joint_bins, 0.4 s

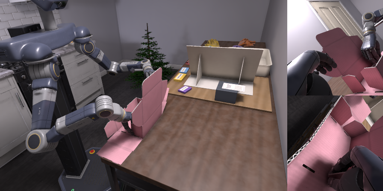R joints 74 42 -72 103 67 -80 -54, 454 -237 18, 19 -7 -98, 43 90 2, 0, tips 15 38 124, 20 50 125, 4 51 123, -13 50 121, -27 51 109. L joints 53 43 -71 84 121 -57 -78, 507 51 111, 21 -73 -65, -18 62 -76, 72, tips 15 -3 124, 21 -89 125, 4 -90 125, -13 -90 122, -28 -90 109. Torso joints 565. Base. Camera 640 -879 587, -16 86 -49, 99 14 -8

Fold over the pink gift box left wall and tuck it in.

128 128 128 128 128 128 128 0 128 128 128 128 128 128 128 128 128 128 128 128 128 128 128 108 144 120 155 120 164 162 181 128 128 128 128 128 128 128 128 128 128 128 128 128 128 128 129 128 128 128
